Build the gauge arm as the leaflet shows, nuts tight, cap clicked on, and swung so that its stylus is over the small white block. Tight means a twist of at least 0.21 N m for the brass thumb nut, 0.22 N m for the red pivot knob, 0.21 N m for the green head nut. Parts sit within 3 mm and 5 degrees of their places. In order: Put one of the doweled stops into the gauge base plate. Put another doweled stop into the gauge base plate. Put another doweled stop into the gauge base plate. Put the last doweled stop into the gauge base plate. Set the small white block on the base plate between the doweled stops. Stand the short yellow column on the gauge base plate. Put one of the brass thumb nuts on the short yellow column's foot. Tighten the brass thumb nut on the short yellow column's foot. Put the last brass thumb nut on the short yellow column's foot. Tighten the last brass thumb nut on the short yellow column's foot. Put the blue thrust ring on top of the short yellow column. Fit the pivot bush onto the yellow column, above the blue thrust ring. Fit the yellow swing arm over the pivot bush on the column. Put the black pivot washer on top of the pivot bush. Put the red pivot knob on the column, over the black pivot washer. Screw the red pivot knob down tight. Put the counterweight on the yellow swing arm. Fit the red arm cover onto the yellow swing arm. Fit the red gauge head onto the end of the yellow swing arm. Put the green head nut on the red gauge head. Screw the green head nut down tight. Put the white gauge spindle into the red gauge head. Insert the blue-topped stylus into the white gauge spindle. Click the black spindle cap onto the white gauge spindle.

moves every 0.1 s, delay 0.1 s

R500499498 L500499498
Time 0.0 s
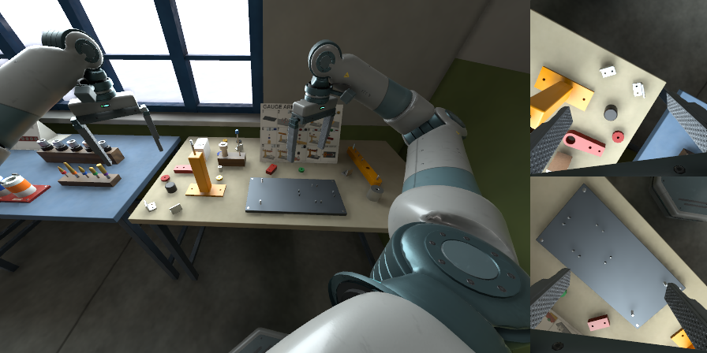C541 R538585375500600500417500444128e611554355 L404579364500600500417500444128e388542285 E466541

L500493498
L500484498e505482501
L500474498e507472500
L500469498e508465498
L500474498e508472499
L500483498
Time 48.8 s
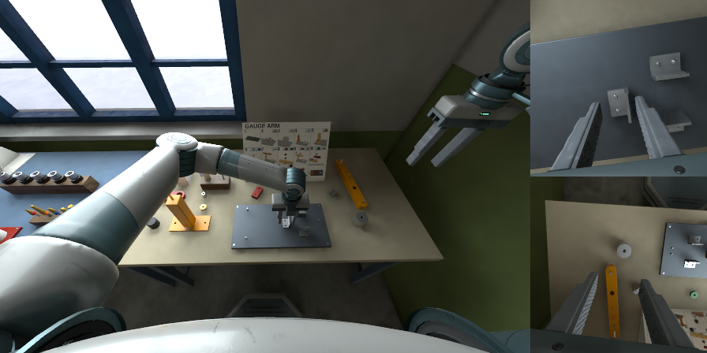C550 R610592339500600500401500511056e661552277 L524670335500600501600500502046e442579339 E500550

R478569535500523499500 L442455507
R476571537501524500500 L430462509
R476572537501524500500 L424466510
R477573537501524500500 L422468510
R478573536501524500500 L422469509
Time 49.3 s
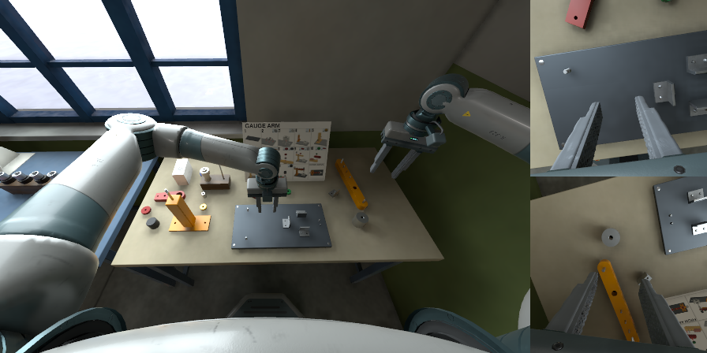C550 R602617352500600499408500539056e657560286 L502655339501600501600499502046e422569339 E500550

R478573536501524500500 L422469510
R478573537501524500500e471534531 L421469510e429471472
R477573537502524499500 L421469510
R478571536502523499500 L421469510
R479567534502521499500 L422470509
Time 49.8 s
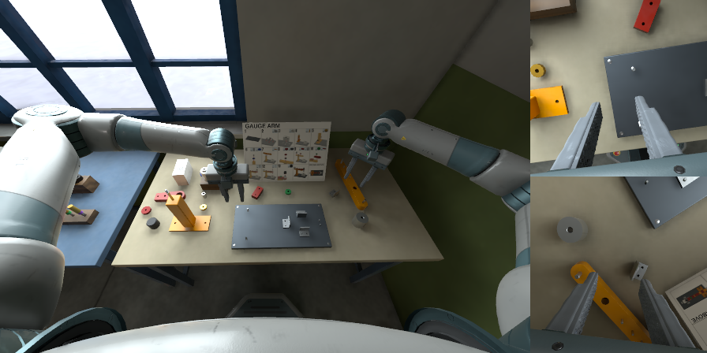C550 R593650368500600499428501569056e644577301 L468642343501600501600499502046e386556326 E500550

R483555528501518500500 L425470510
R487541521501514500500 L429472509
R492525513 L441477507
L456483505
L473489502
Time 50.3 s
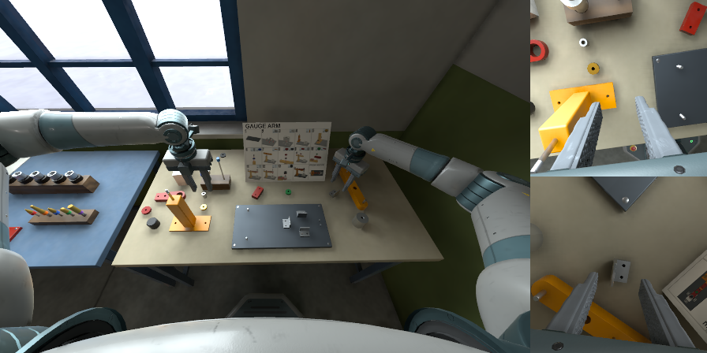C550 R589666376500600499441501581056e636586307 L442632347501600501600499502046e366550310 E500550

R499501500501501500500
hold
hold
hold
R500498499 L500499499
hold
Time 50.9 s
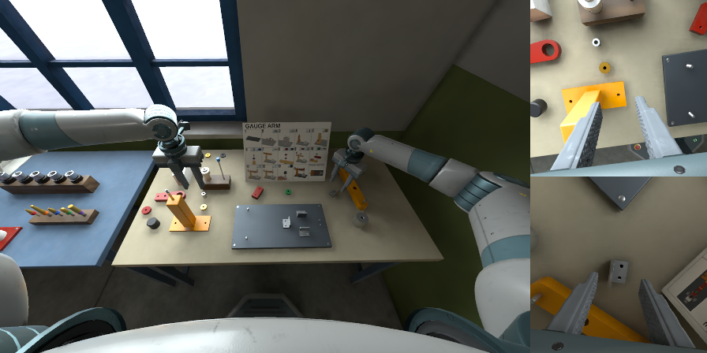C550 R588667377500600500442500582056e635586307 L439631348500600500600500502046e364549308 E500550

hold
R500498499
R500497498 L501499499
Le503496503
hold
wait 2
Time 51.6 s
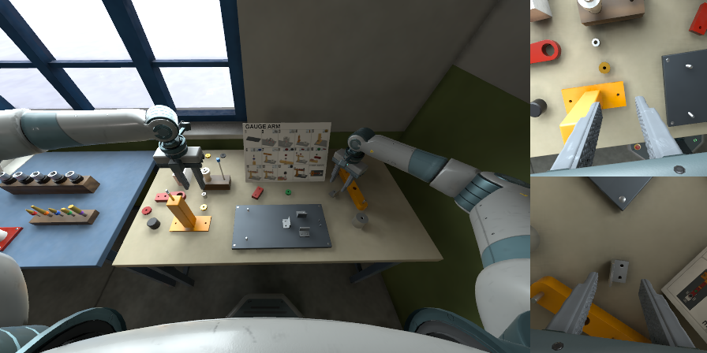C550 R588667376500600500442500582056e635586307 L439632348500600500600500502046e365549308 E500550

hold
R501505500
R501511500
R501522500
R501530500500501500500
R501535499
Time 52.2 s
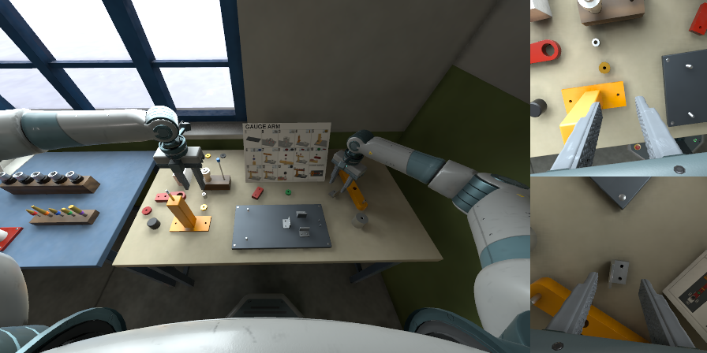C550 R588671377500600500442500582056e634589307 L439632348500600500600500502046e365549308 E500550

R501534499
R500529499501500500500
R500523499
R500514499
hold
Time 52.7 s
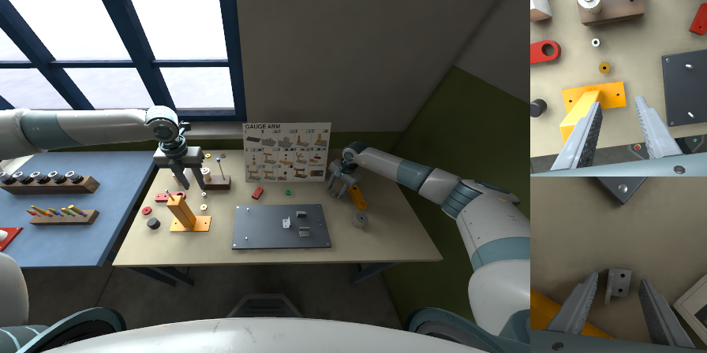C550 R589683377500600500443500582056e632593306 L439632348500600500600500502046e364549308 E500550

hold
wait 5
R500499500
hold
hold
hold
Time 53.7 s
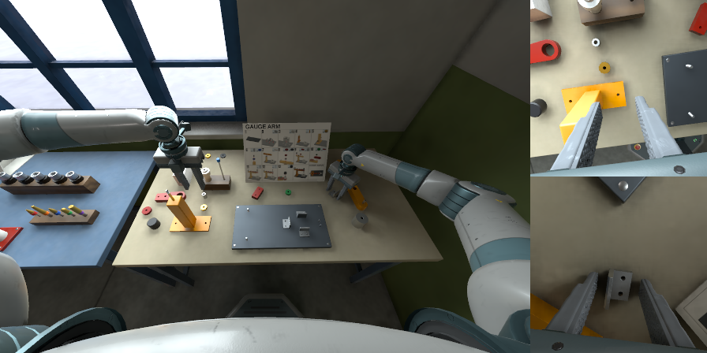C550 R589685377500600500443500582056e631594306 L439632348500600500600500502046e365549308 E500550

hold
R500499499500500500460
R500499499500500500460
R500499499500500500460
R500499499500500500470
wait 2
R499495498
R499488498
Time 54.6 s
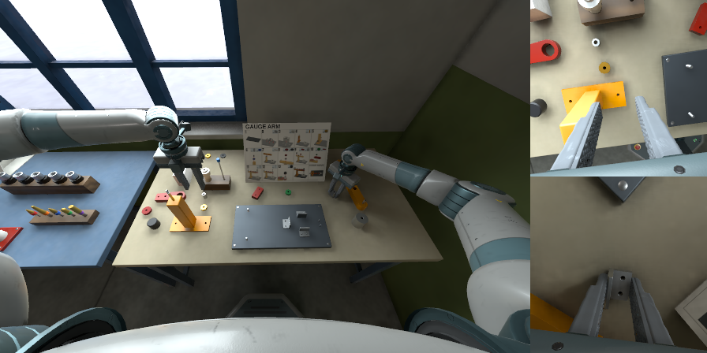C550 R589685377500600500443500582030e631594306 L439632348500600500600500502046e365549308 E500550

R496480494500506500500
R492474487500515500500
R487474479500528500500
R482479472500539500500
R480486468500546500500
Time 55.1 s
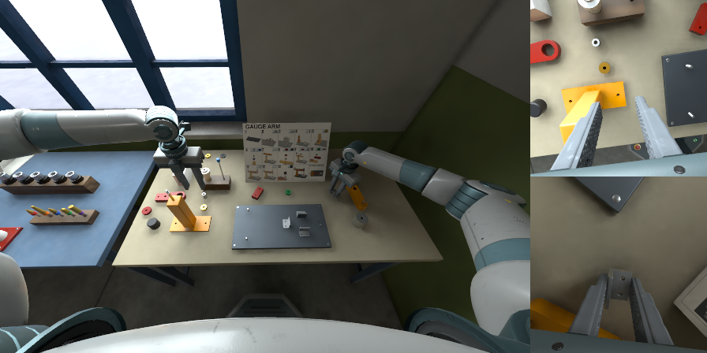C550 R586678373500600500459500591030e635592304 L439632348500600500600500502046e364549308 E500550

R478490466500550500500
R477492466500552500500
R477492465500553500500
R478492465500553500500
R478492465500553501500
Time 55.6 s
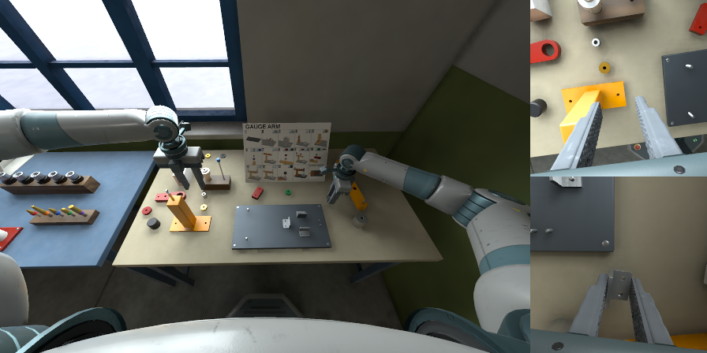C550 R577674360501600500526499596030e637596299 L439632348500600500600500502046e365549308 E500550

R478492466500553501500
R478492465500553501500
R478492465500553500500
R477492465500553500500
R478495466499551500500
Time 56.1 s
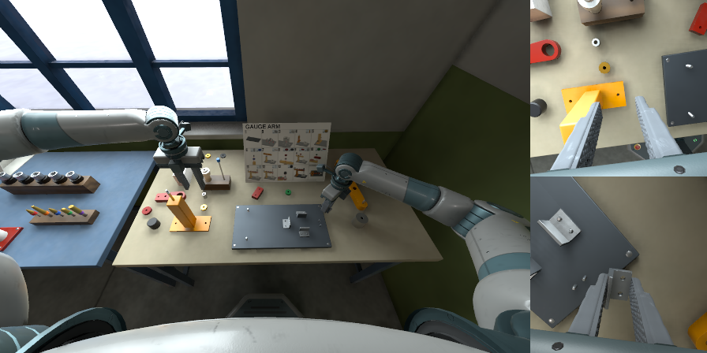C550 R569671348500600501580500560030e637601295 L439632348500600500600500502046e365549308 E500550

R479498468499548500500
R483504474499537500500
R489511483500523500500
R495514491500511500500
hold
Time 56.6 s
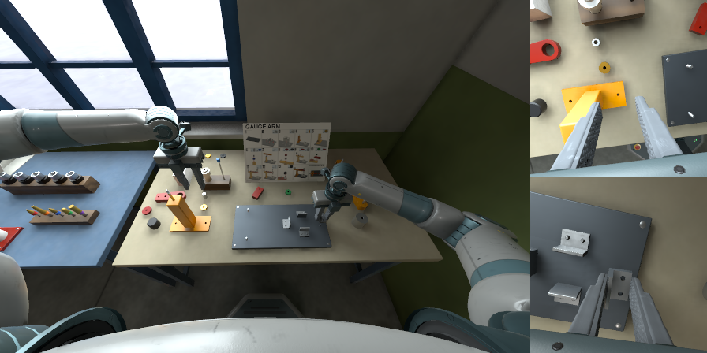C550 R562672336500600500600500504030e634610292 L439632348500600500600500502046e365549308 E500550

R499505498
hold
hold
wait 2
R500500499
R500501499
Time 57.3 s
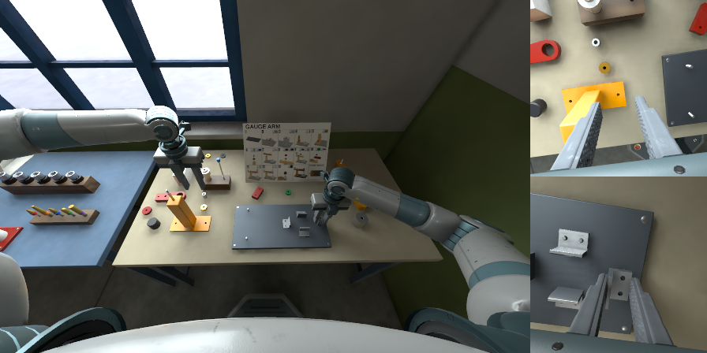C550 R561675336500600500600500502030e633611291 L439632348500600500600500502046e365549308 E500550

R500503499
R500505499
R500506499
R500506499
R501506499
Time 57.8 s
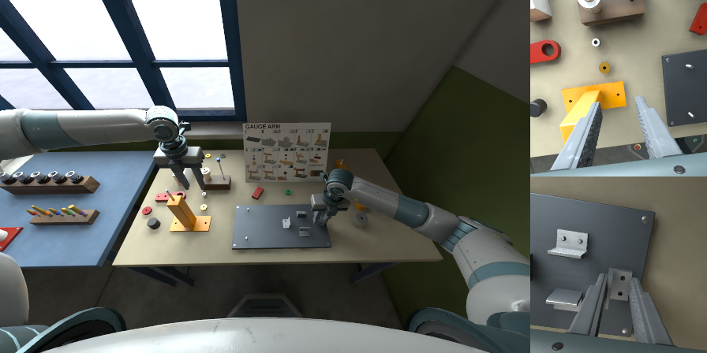C550 R561677336500600500600500502030e633611291 L439632348500600500600500502046e365549308 E500550

R501507498
R500507498
R500507499
R499507499
R499506499
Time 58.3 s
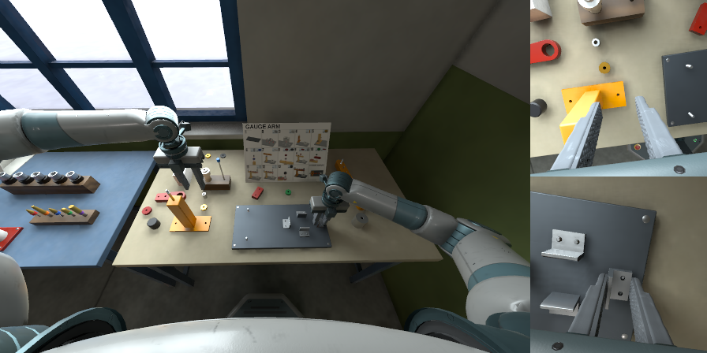C550 R561680336500600500600500502030e633612290 L439632348500600500600500502046e365549308 E500550

R499505499
hold
hold
R500499499
hold
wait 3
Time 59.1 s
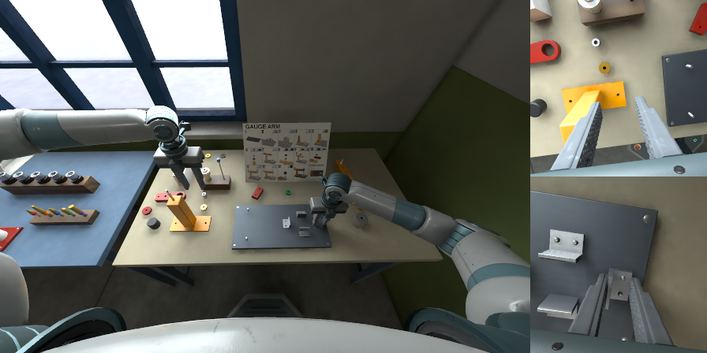C550 R561681336500600500600500502030e633613289 L439632348500600500600500502046e365549308 E500550

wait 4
R500499499500500500516 L500499499500500500536
hold
hold
hold
R500498499 L500499500500498500500
R500493499 L498500502500494500500
